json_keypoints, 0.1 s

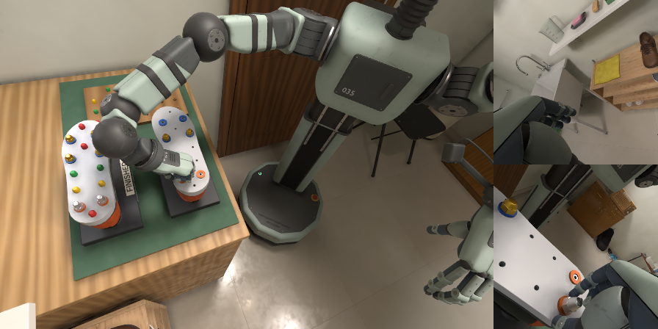R 513 -344 188, 1 0 -100, -55 83 -1, 15, tips 13 20 104, 12 59 105, 5 37 62, -8 34 55. L 545 134 380, 0 0 -100, -100 0 0, 81, tips 13 10 103, 18 -89 104, 3 -89 105, -11 -90 102. Base. Camera 750 -158 737, -53 -8 -84, -38 91 15
{"right": {"points": [511.2, -343.4, 308.2, 522.2, -358.6, 188.4, 502.8, -329.4, 188.0], "thumb": [13.2, 20.1, 104.1], "index": [12.4, 58.8, 104.9], "middle": [5.4, 36.7, 62.3], "ring": [-8.2, 33.7, 55.0]}, "left": {"points": [545.7, 134.0, 499.7, 495.2, 134.2, 379.8, 595.8, 134.2, 379.7], "thumb": [12.6, 10.3, 103.3], "index": [17.8, -89.0, 104.3], "middle": [3.3, -89.5, 105.3], "ring": [-10.6, -90.1, 102.1]}, "base": [0.0, 0.0, 0.000]}

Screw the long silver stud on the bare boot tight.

{"right": {"points": [512.0, -341.3, 309.1, 527.0, -350.0, 189.2, 497.8, -333.3, 189.1], "thumb": [12.2, 23.1, 104.1], "index": [12.5, 59.2, 104.8], "middle": [5.1, 36.1, 62.5], "ring": [-8.2, 33.6, 55.1]}, "left": {"points": [545.8, 135.3, 499.4, 495.4, 135.4, 379.5, 596.0, 135.4, 379.4]}, "base": [-0.1, 0.0, 0.000]}
